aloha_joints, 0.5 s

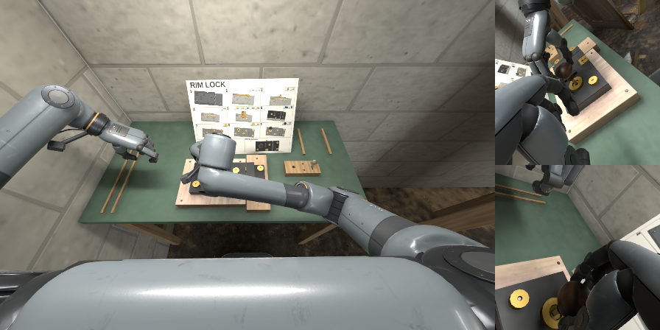R joints 36 15 -64 117 11 -85 48, 431 141 978, 5 3 -100, 81 58 6, 42, tips 17 17 123, 26 76 125, 6 76 124, -14 42 57. L joints 3 76 1 114 112 -84 -65, 436 333 1010, 0 1 -100, 1 100 1, 27, tips 17 -16 108, 27 -76 109, 6 -43 75, -13 -40 66. Torso joints 713. Base. Camera 120 -1 1454, 55 -1 -84, -1 -100 0
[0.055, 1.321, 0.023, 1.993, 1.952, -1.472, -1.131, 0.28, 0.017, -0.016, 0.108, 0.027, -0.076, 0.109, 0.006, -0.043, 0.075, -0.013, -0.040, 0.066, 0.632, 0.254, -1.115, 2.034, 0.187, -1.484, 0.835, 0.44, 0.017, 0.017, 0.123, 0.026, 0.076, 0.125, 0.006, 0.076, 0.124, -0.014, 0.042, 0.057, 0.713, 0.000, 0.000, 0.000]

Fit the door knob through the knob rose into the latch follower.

[0.054, 1.321, 0.024, 1.993, 1.952, -1.472, -1.131, 0.28, 0.017, -0.017, 0.108, 0.026, -0.076, 0.109, 0.006, -0.043, 0.075, -0.013, -0.040, 0.066, 0.616, 0.259, -1.132, 2.017, 0.168, -1.454, 0.840, 0.29, 0.018, 0.032, 0.121, 0.025, 0.067, 0.123, 0.006, 0.067, 0.122, -0.013, 0.041, 0.057, 0.713, 0.000, 0.000, 0.000]
